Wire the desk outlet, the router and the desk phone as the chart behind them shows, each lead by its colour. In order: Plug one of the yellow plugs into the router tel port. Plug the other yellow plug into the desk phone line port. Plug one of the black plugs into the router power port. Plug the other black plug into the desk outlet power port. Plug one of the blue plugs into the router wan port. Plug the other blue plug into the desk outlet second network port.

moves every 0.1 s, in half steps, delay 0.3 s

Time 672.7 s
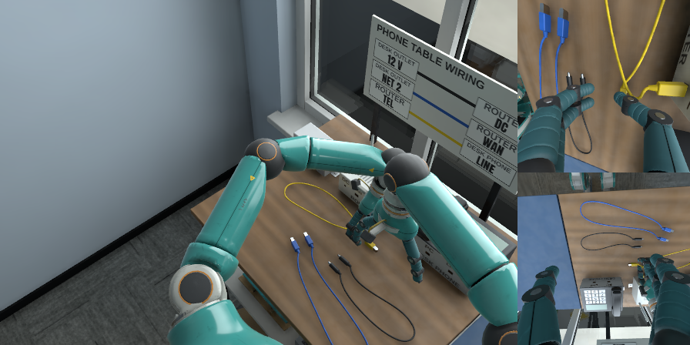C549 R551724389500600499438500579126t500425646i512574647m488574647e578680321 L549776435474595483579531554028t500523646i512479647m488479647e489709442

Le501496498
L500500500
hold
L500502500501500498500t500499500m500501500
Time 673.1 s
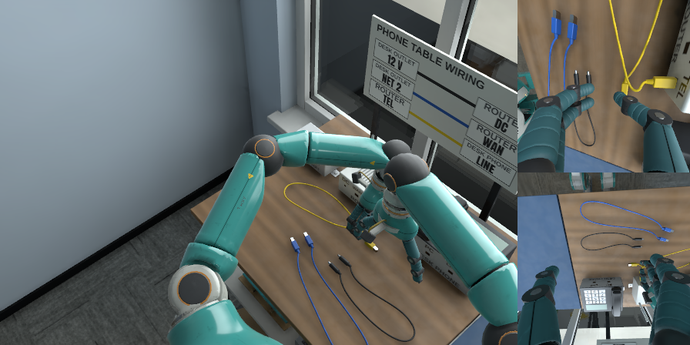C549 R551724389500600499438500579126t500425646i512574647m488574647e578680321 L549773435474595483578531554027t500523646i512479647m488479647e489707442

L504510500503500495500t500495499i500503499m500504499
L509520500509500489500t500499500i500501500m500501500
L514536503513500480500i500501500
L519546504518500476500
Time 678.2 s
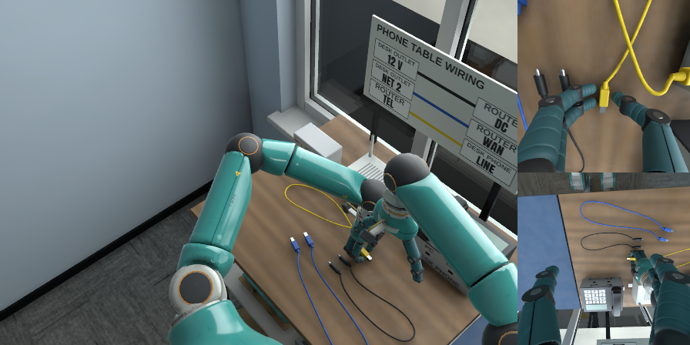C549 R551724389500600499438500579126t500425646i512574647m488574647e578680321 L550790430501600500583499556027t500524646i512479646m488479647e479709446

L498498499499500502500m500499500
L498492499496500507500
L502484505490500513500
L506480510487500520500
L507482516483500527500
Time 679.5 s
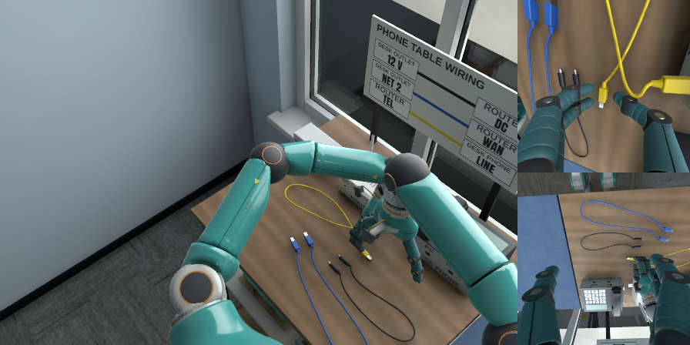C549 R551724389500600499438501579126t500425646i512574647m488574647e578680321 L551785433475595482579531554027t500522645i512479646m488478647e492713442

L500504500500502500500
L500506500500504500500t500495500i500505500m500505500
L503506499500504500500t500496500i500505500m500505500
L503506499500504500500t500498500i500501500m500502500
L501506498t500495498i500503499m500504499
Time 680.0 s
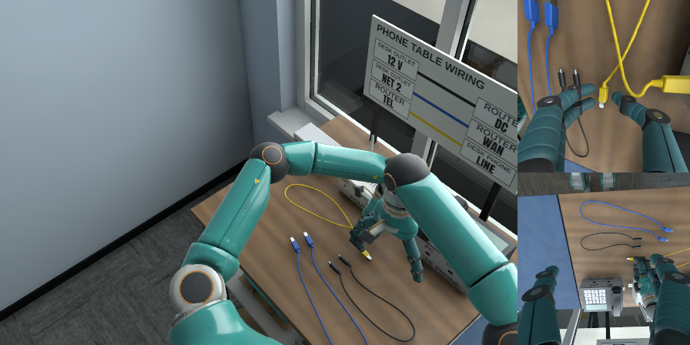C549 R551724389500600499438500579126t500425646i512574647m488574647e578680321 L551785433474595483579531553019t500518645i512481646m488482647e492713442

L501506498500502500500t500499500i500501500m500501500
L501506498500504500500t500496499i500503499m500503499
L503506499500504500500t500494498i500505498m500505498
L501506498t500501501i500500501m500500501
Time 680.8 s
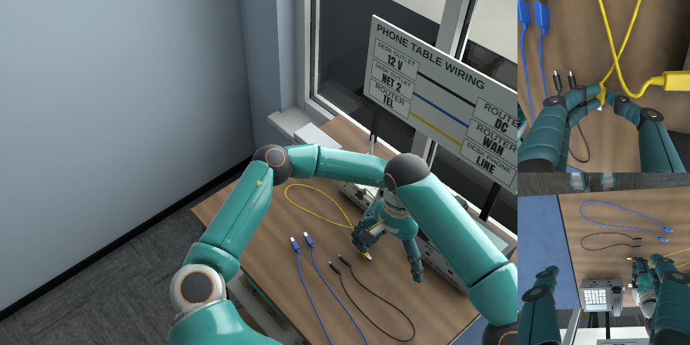C549 R551724389500600499438500579126t500425646i512574647m488574647e578680321 L551788433473595484581531549007t500512644i512487646m488488646e494715441

L500500500
hold
hold
hold
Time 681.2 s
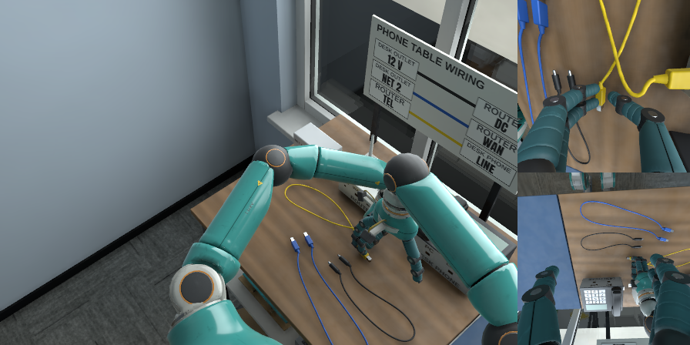C549 R551724389500600499438500579126t500425646i512574647m488574647e578680321 L551788432473595484582531549012t500515646i512486646m488485646e494715441

hold
hold
L502502501
L502506501
L498508499
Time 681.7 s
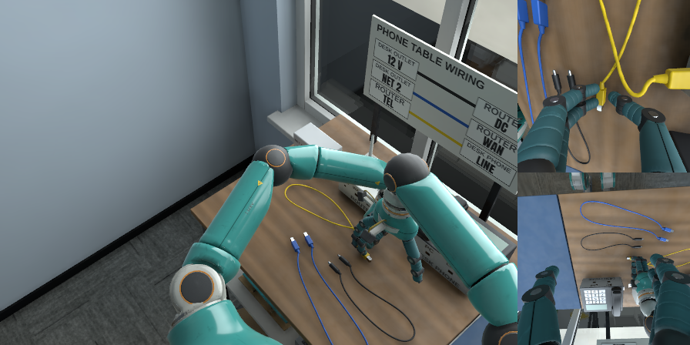C549 R551724389500600499438500579126t500425646i512574647m488574647e578680321 L551788432473595484582531549012t500515646i512486646m488485647e494715441

L493508496501500498500m500501500
L488508493503500495500
L486508492508500490500
L486508492510500485500m500500501
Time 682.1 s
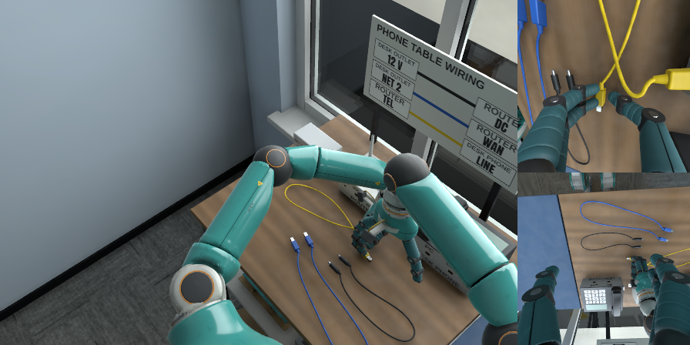C549 R551724389500600499438500579126t500425646i512574647m488574647e578680321 L551789432474595484582530549012t500515646i512486646m488486646e493715442

L487508495513500480500
L487508495515500477500
L490506494515498477500m500502500
L491504495513500477500m500502500
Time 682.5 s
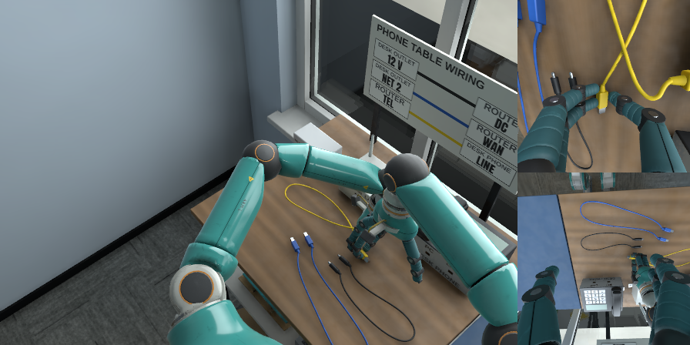C549 R551724389500600499438500579126t500425646i512574647m488574647e578680321 L548790431484598491585518550013t500515646i512485647m488484647e485712445

L495504497509500484500m500502500
hold
L500502500
Lm500502499
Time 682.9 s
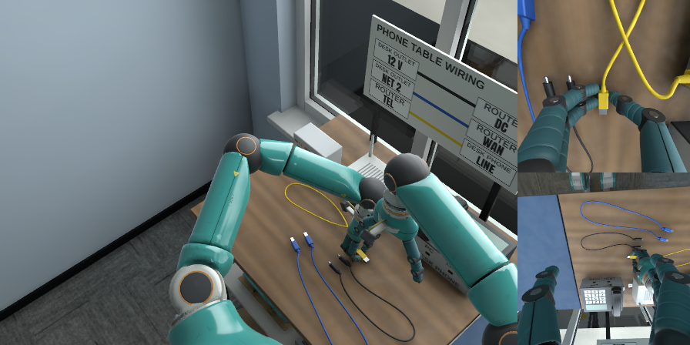C549 R551724389500600499438500579126t500425646i512574647m488574647e578680321 L547790430500600500586500551013t500515646i512486647m488485647e477710447

Li500504500
Li500505500
Lm500501500
Lt500496499i500502499m500503499
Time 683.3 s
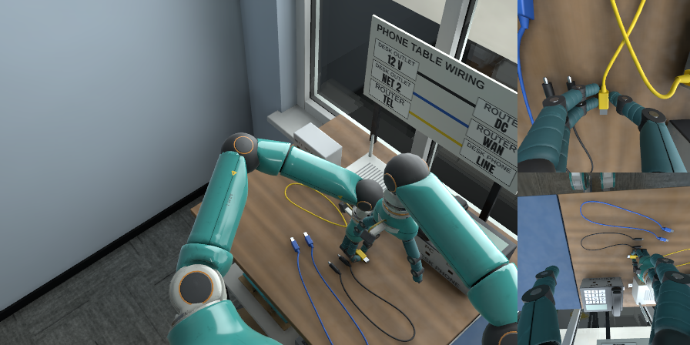C549 R551724389500600499438500579126t500425646i512574647m488574647e578680321 L547790430500600500586500551012t500515646i512486647m488486647e477710447

Lt500487494i500508496m500510496
Lt500479490i500514493m500516493
L500500500t500478488i500517492m500518492
L500494500500498500500t500479489
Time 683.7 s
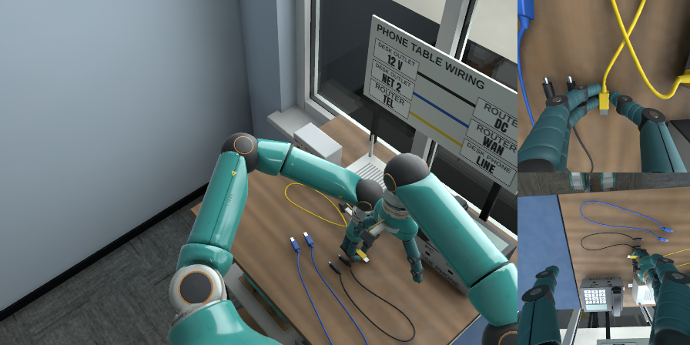C549 R551724389500600499438500579126t500425646i512574647m488574647e578680321 L547790430500600500586500551008t500514645i512489646m488487646e477710447

L501486498500496500500
L507476492500488500500
L512468486500478500500
L521460479500466500500
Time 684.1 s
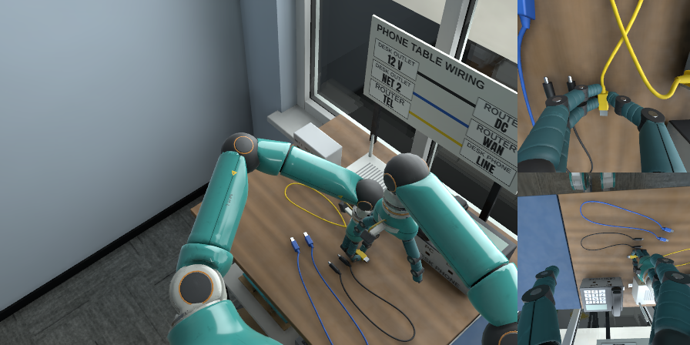C549 R551724389500600499438500579126t500425646i512574647m488574647e578680321 L547789429500600500585500553007t500512644i512489646m488487646e477709447

L526454473499456502500
L532456467499450502500e531472481
L535460462500450500500e535472478
L538466460500448500500e540480477
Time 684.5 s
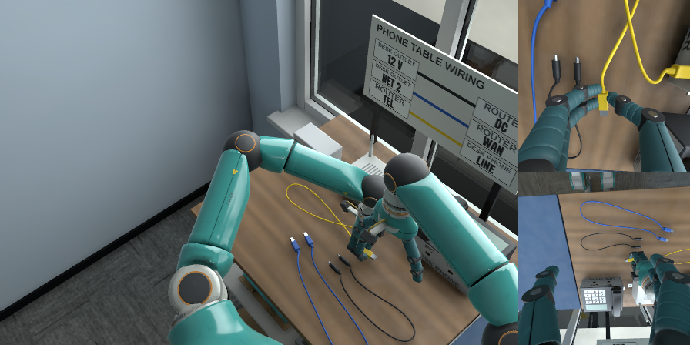C549 R551724389500600499438501579126t500425646i512574647m488574647e578680321 L551781425500600500570500571007t500512644i512489646m488487646e480706445

L541474459500448500500e545480472
L543482455499448502500e549484470
L547486453500448500500
L547492453500448500500
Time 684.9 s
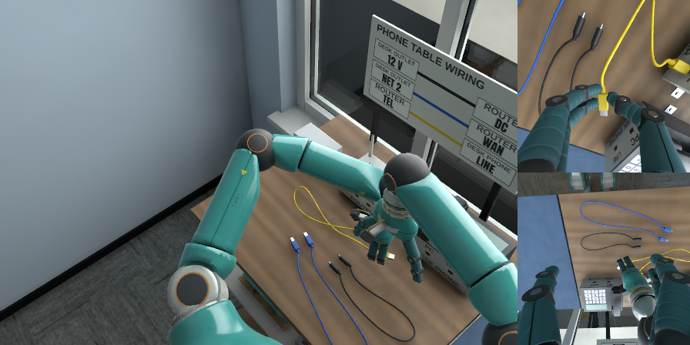C549 R551725389500600499438501579126t500425646i512574647m488574647e578680321 L559774417500600500538500593007t500512644i512489646m488487646e489701440

L547496453500448500500
L545502452500446500500
L545506452500446500500
L546510459500448500500
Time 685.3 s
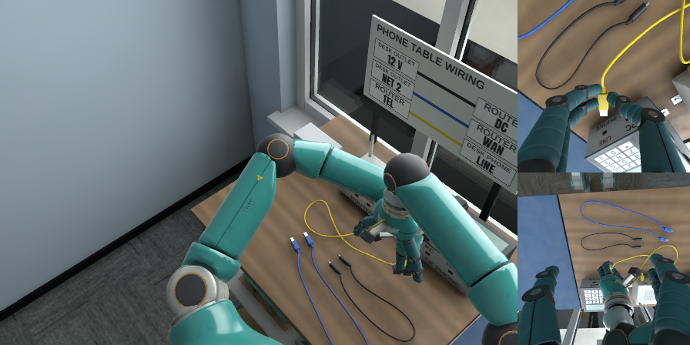C549 R551724389500600499438501579126t500425646i512574647m488574647e578680321 L569771407500600500499500600007t500512644i512489646m488487646e500699432

L546514466500450500500
L545524481500452500500
L541532496498458499500
L535534511498468499500
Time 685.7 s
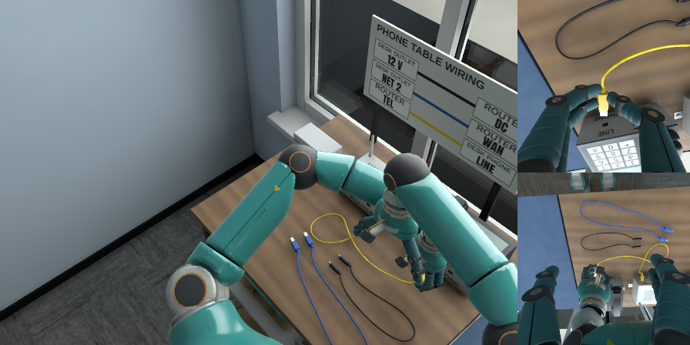C549 R551724389500600499438501579126t500425646i512574647m488574647e578680321 L581774397499600500457500590007t500512644i512489646m488487646e511700424

L529532518500480500500
L521524516500490500500
L515516510501496498500
hold
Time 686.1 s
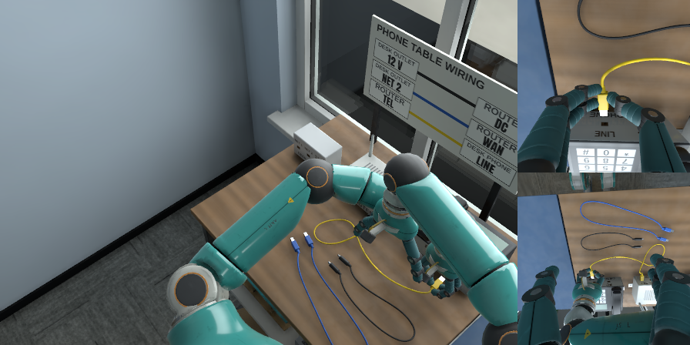C549 R551724389500600499438501579126t500425646i512574647m488574647e578680321 L588781399499600499439500579007t500512644i512489646m488487646e517706419

hold
L500500500
hold
hold
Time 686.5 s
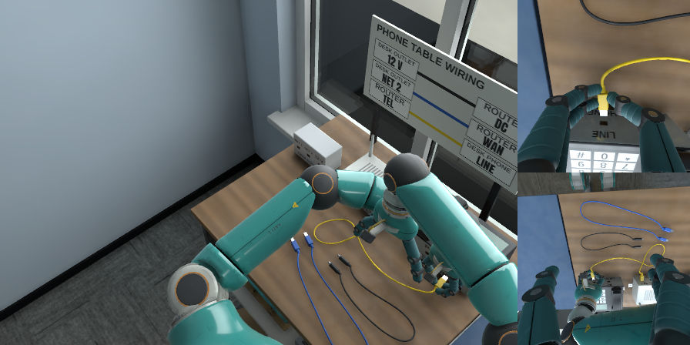C549 R551724389500600499438501579126t500425646i512574647m488574647e578680321 L589783400500600500438500578007t500512644i512489646m488487646e518707418

L503500506497506498500
L507498513492510498500
L507498516490512497500
L506500515491512495500
L504500509495508497500
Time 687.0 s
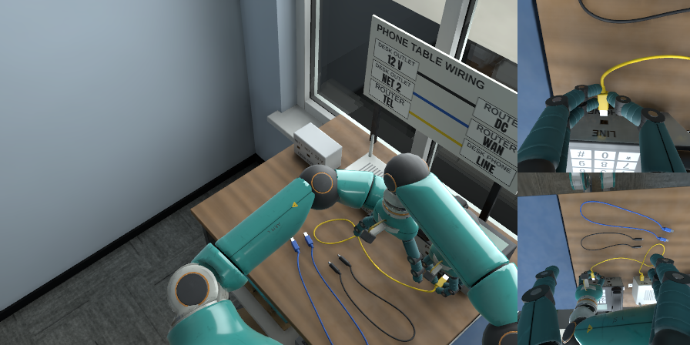C549 R551724389500600499438500579126t500425646i512574647m488574647e578680321 L590782401501600496442504581007t500512644i512489646m488487646e518708419

hold
hold
hold
L502500501
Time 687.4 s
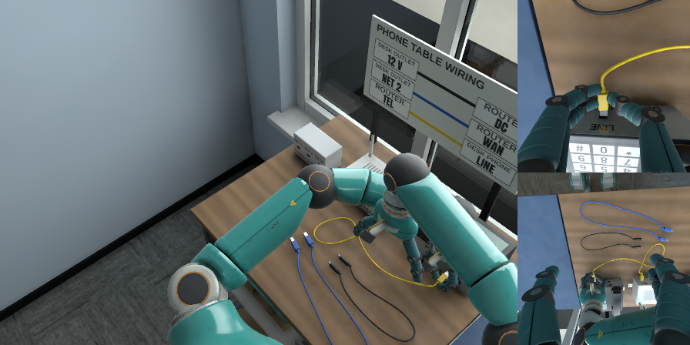C549 R551724389500600499438500579126t500425646i512574647m488574647e578680321 L591782403502600493446507584007t500512644i512489646m488487646e517710421

L506500501
L510500503
L509500505
L508500507
L508500507
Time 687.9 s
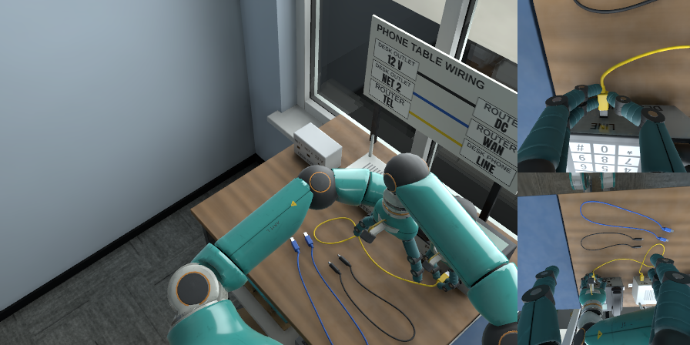C549 R551724389500600499438500579126t500425646i512574647m488574647e578680321 L592782403502600493446507584007t500512644i512489646m488487646e518711420

hold
hold
hold
L508500507t500477488i500518491m500520491
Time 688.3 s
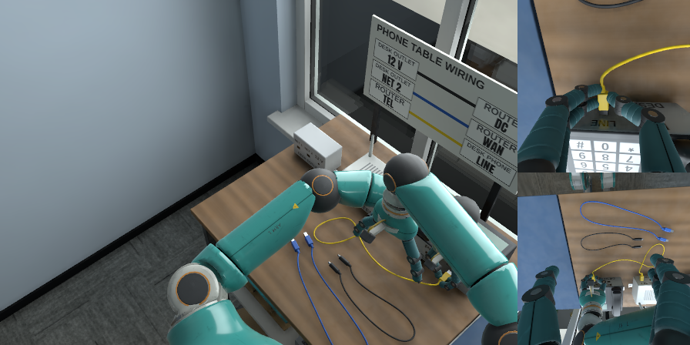C549 R551724389500600499438500579126t500425646i512574647m488574647e578680321 L593782404502600492446507584007t500512644i512489646m488487646e518711419

L511500509501500498500t500476487i500519491
L511500509502500497500
L513500510
L516500513
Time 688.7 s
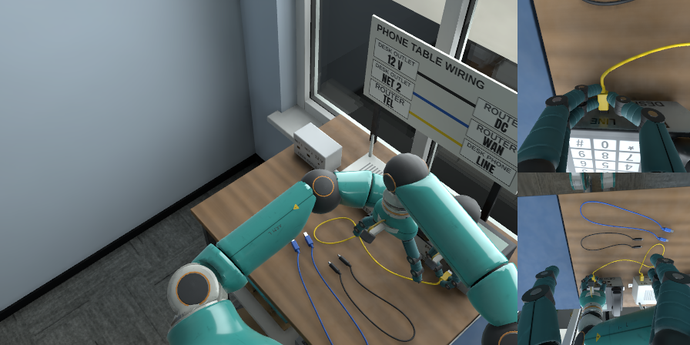C549 R551724389500600499438501579126t500425646i512574647m488574647e578680321 L594783405502600493446507584006t500512644i512489646m488487646e519712419

L517500514502500497500
hold
hold
L503500502
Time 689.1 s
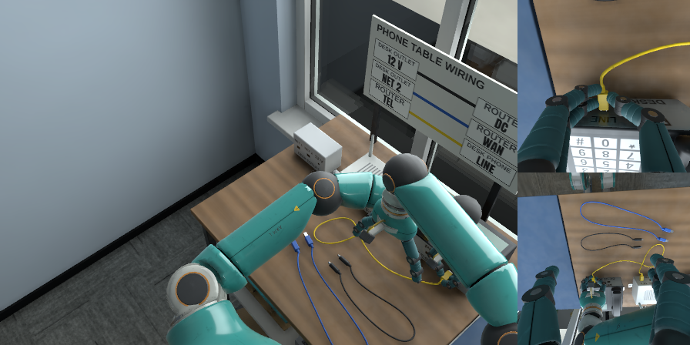C549 R551724389500600500438501579126t500425646i512574647m488574647e578680321 L595783405503600493446507584006t500512644i512489646m488488646e520712418

L495500497
L496500495
hold
L497500496500500500500
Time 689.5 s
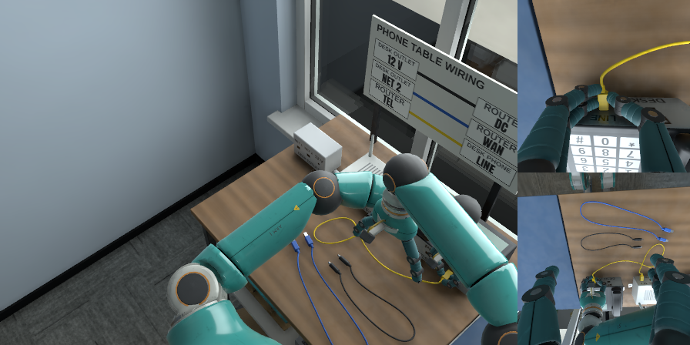C549 R551724389500600499438500579126t500425646i512574647m488574647e578680321 L594783405504600494446507584006t500512644i512490646m488487646e518711419

hold
Lt500477487
L499500497t500484492i500512494m500514494
L500498500t500499498i500499499m500501498
L500494500t500509501i500490501m500492500
L497488498t500511502i500489501m500491500
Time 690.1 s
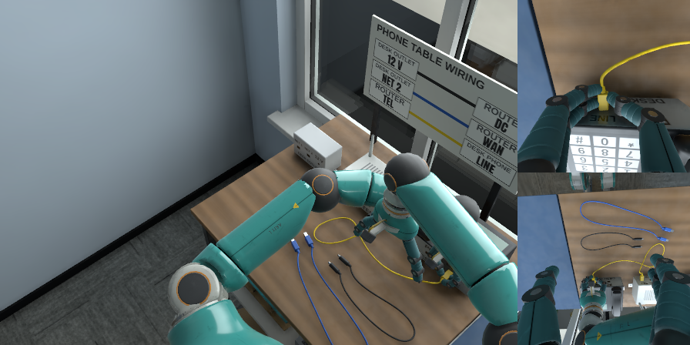C549 R551724389500600499438500579126t500425646i512574647m488574647e578680321 L594783405504600494446507584007t500512644i512490646m488487646e518711420

L490478492502498501500t500511502i500489501m500491501
L480472487503496502500t500505501i500495500m500496500
L471466477504492505500t500501500i500499500m500499500
L465466472506490506500t500499500
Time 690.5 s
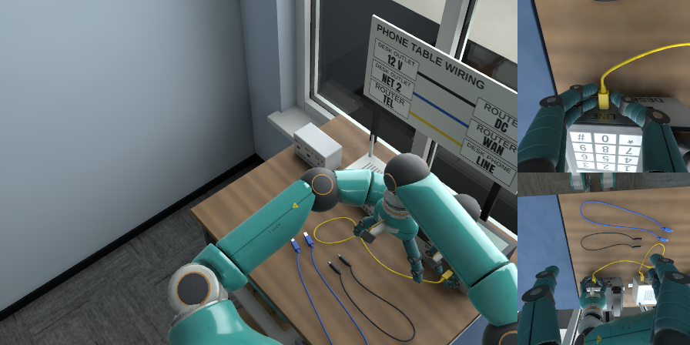C549 R551724389500600499438500579126t500425646i512574647m488574647e578680321 L593780405504600494446507584025t500522645i512479647m488479646e518710420

L471474475506490506500
L480484482504492505500
L489494491503496504500
L497498498
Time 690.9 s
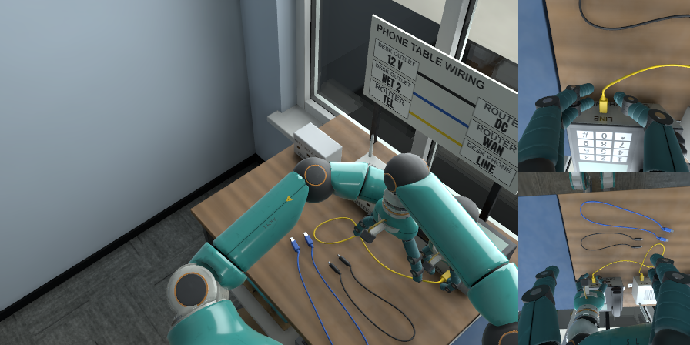C549 R551724389500600499438500579126t500425646i512574647m488574647e578680321 L586773399501600499439501580028t500523646i512478647m488478646e515702420

hold
hold
hold
B500503500
B500509500
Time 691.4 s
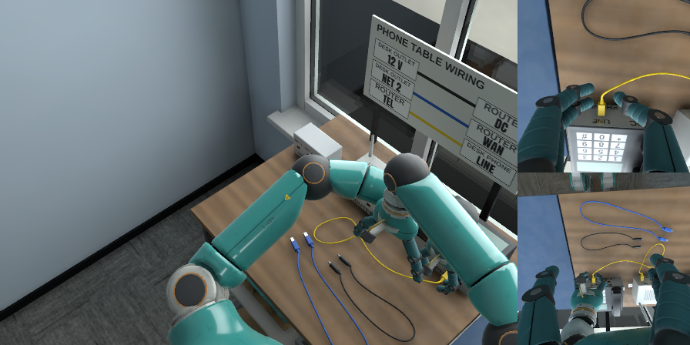C549 R551724389500600499438500579126t500425646i512574647m488574647e578680321 L586772398500600500439500579027t500523646i512478647m488478646e514701420

B500515500
B501521500
B501526500
B501530500
B501532500
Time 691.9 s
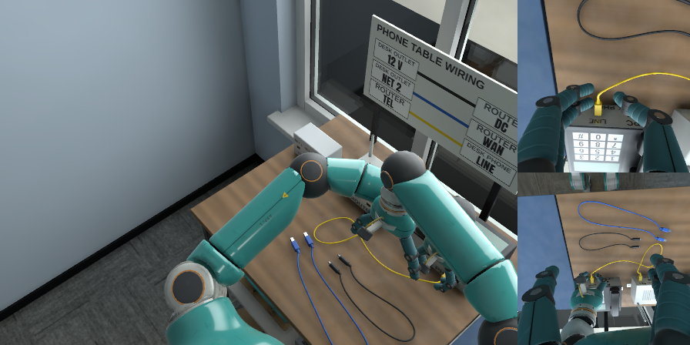C549 R548724393500600500438500579126t500425646i512574647m488574647e575680326 L582772403499600500439500579027t500523646i512478647m488478646e511701425

B501534499
B501535499
B501534500
B501533500
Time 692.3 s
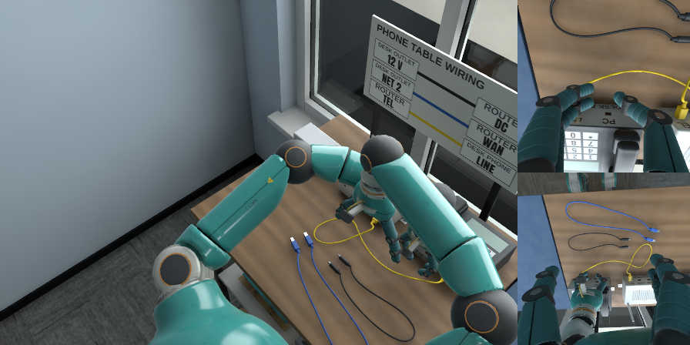C549 R541724403500600499438500579126t500425646i512574647m488574647e567680337 L575772413500600500439500579027t500523646i512478647m488478646e503701436

B501530500
B501526500
B500521500
B500516500
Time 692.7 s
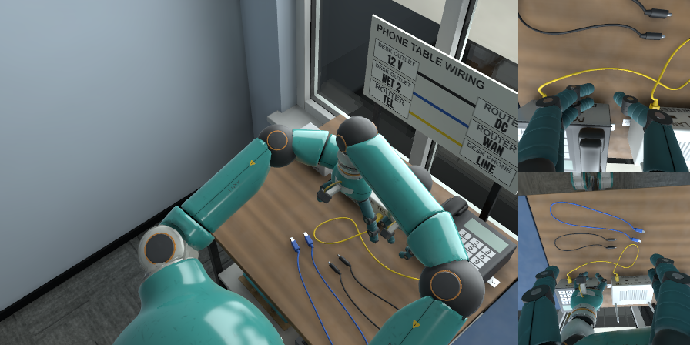C549 R532724415500600499438501579126t500425646i512574647m488574647e558680349 L566772425500600500439500579027t500523646i512478647m488478646e494701447

B500510500
hold
B500501500
hold
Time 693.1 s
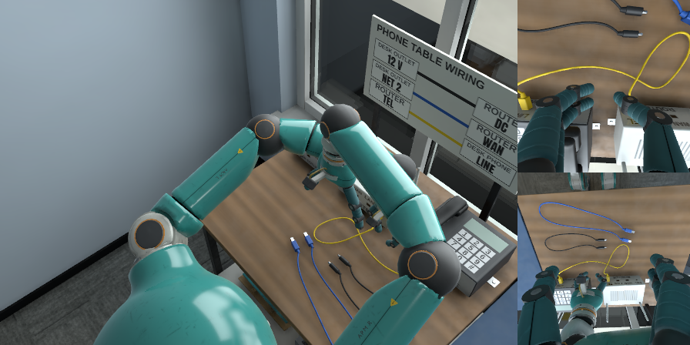C549 R527724422500600499438501579126t500425646i512574647m488574647e554680355 L561772432500600500439500579027t500523646i512478647m488478646e490701453

B500502500
B500504500
B500505500
B501505500
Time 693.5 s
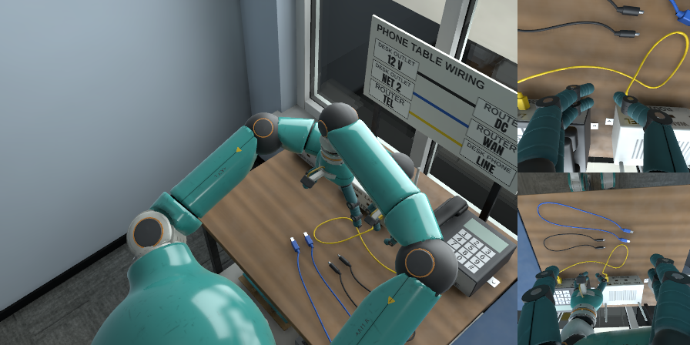C549 R527724422500600499438500579126t500425646i512574647m488574647e553680355 L561772432499600500439500579027t500523646i512478647m488478646e490701453

B501506500
B500507500
B500507500
B500508500
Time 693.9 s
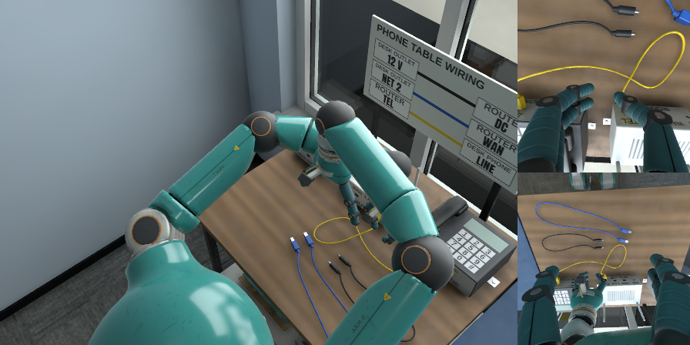C549 R525724424500600499438500579126t500425646i512574647m488574647e552680357 L560772434500600500439500579027t500523646i512478647m488478646e489701455

B500509499
B500509499
B500509500
B500510500
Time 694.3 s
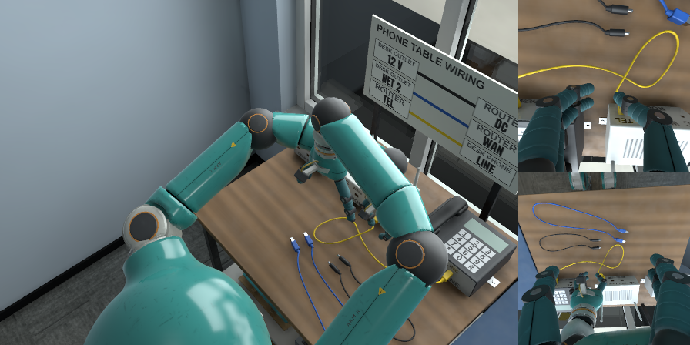C549 R523724427500600499439500579126t500425646i512574647m488574647e550680359 L558772436499600500439500579027t500523646i512478647m488478646e486701458

B501510500
B501511500
B500511500
B500511500
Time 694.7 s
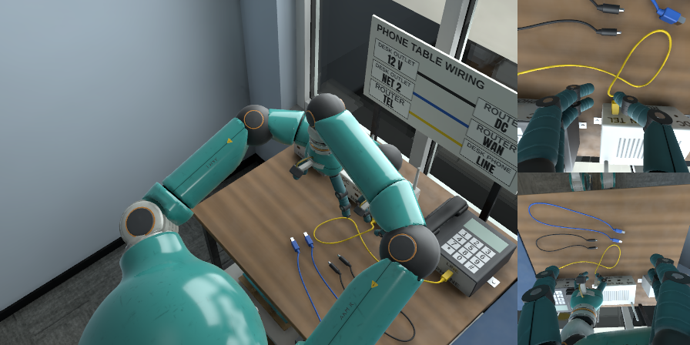C549 R521724430500600500439500579126t500425646i512574647m488574647e548680363 L555772439499600500439500579027t500523646i512478647m488478646e484701461

B500510500
B500510500
B500511500
B501511500
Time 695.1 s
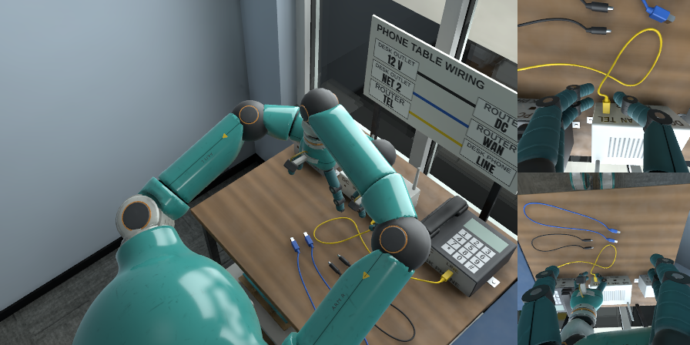C549 R518724434500600499439500579126t500425646i512574647m488574647e545680367 L552772443500600500439500579027t500523646i512478647m488478646e481701465

B501510500
B500509500
B500509500
B500508500
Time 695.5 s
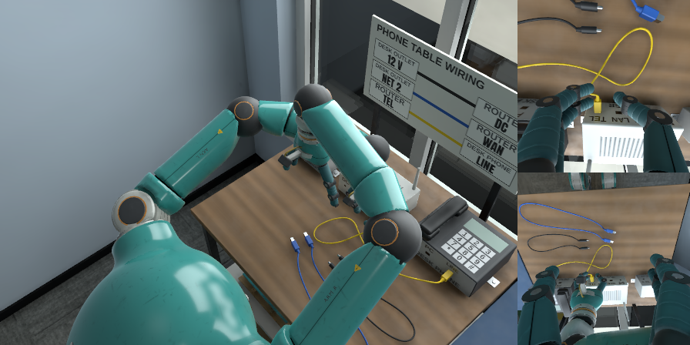C549 R515724438500600499439501579126t500425646i512574647m488574647e542680370 L549772448500600500439500579027t500523646i512478647m488478646e479701469

B500508500
B500507500
B500506500
B500506500
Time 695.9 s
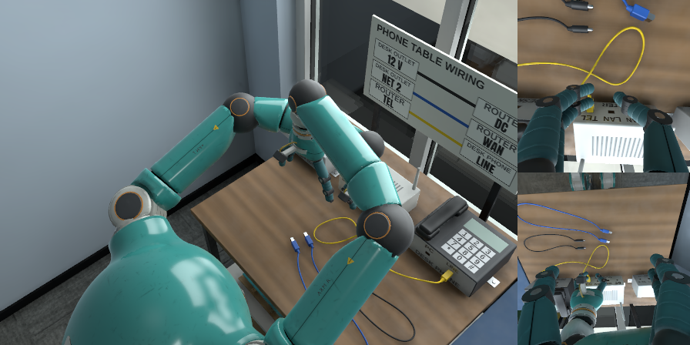C549 R513724441500600499439501579126t500425646i512574647m488574647e540680373 L547772450500600500439500579027t500523646i512478647m488478646e476701472

B501505500
B501504500
B500503500
hold
